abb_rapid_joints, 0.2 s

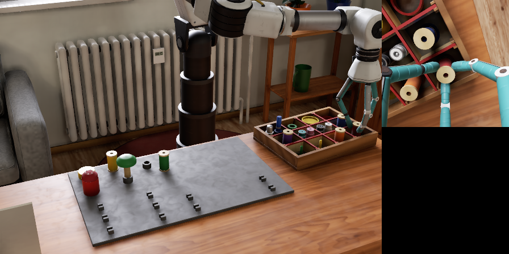R joints 75 -6 -91 70 73 -85 47, 584 184 896, 2 1 -100, 86 50 3, 21, tips 0 -17 198, 15 9 199, -15 9 199. Torso joints 439. Base. Camera 1405 -830 1534, -77 44 -46, 50 87 -1
MoveAbsJ [74.6,-6.0,-91.0,69.7,73.1,-84.7,46.6], vmax, fine, tool0;
g_MoveTo 21.5;
Set_thumb [0.0,-16.6,198.5];
Set_index [14.7,9.0,198.8];
Set_middle [-15.1,8.9,198.8];
Set_torso [439.2];
Set_base [0.0,0.0,0.0];

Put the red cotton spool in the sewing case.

MoveAbsJ [74.5,-6.0,-91.1,69.6,72.9,-84.5,46.5], vmax, fine, tool0;
g_MoveTo 19.7;
Set_thumb [0.0,-16.8,198.5];
Set_index [14.9,8.9,198.8];
Set_middle [-15.6,8.8,199.3];
Set_base [0.0,-0.2,0.0];
